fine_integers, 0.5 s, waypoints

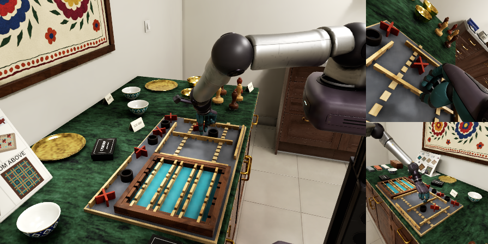R 511 -161 63, 0 0 -100, 0 -100 0, 14, tips 15 32 125, 24 61 125, 6 61 125, -10 40 66, -22 39 59. Base. Camera 256 861 643, 28 -84 -46, -95 -32 -1
51088,-16148,6329,-31414,-38,-46,1399,1501,3209,12489,2388,6103,12550,622,6113,12525,-950,3988,6606,-2156,3908,5916,0,0,0

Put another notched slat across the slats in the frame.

51262,-16180,3635,-31420,-52,-44,1433,1507,3182,12463,2398,6109,12545,604,6177,12555,-951,3991,6620,-2119,3959,5877,-4,13,-1
